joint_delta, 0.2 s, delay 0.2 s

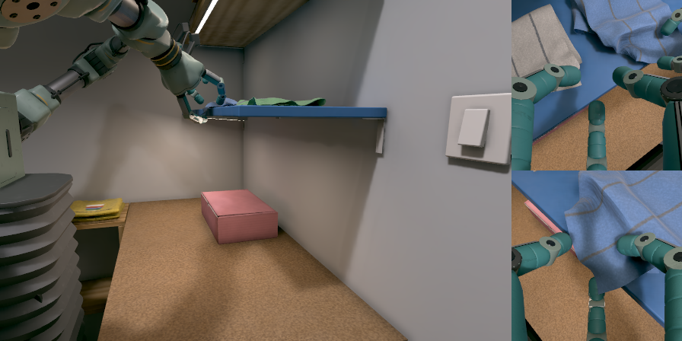R joints 126 40 -101 114 -106 51 -32, 541 -39 407, 58 57 -58, 40 -82 -41, 49, tips 0 -34 146, 26 15 145, -29 17 146. L joints 135 42 -99 106 -99 69 -43, 539 102 472, 63 -43 -64, -22 -90 38, 36, tips 0 26 146, 22 -13 147, -23 -13 147. Torso joints 309. Base. Camera 410 -805 385, 31 94 -17, 95 -31 1

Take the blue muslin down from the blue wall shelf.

R506503503502507506495491t500506500i498499500m505497500 Lt500500500i500500500m500500500 B500500500
